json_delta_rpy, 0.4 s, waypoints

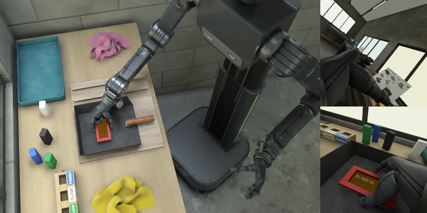R 551 -195 36, 22 44 -87, 89 -46 0, 44, tips 13 0 104, 13 78 105, 5 36 61, -8 34 53, -18 33 48. L 354 363 242, 94 -35 1, -33 -91 -26, 81, tips 13 10 103, 18 -89 104, 3 -89 105, -11 -90 102, -24 -88 86. Base. Camera 811 451 1344, -34 -37 -86, -77 64 2

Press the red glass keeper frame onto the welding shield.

{"right": {"position": {"x": 0.8, "y": 2.0, "z": 11.6}, "rotation": {"roll": -13.3, "pitch": 6.4, "yaw": -0.8}, "grip": 0.53, "thumb": {"thumb_x": 0.0, "thumb_y": 3.1, "thumb_z": 0.0}, "index": {"index_x": 0.0, "index_y": -3.1, "index_z": 0.0}, "middle": {"middle_x": 0.0, "middle_y": 0.2, "middle_z": 0.3}, "ring": {"ring_x": 0.0, "ring_y": 0.1, "ring_z": 2.4}, "little": {"little_x": 0.6, "little_y": -0.1, "little_z": 0.9}}, "left": {"position": {"x": 0.1, "y": 0.0, "z": -0.1}}, "base": {"forward": 0.1, "left": 0.2, "turn_left": 0.0}}
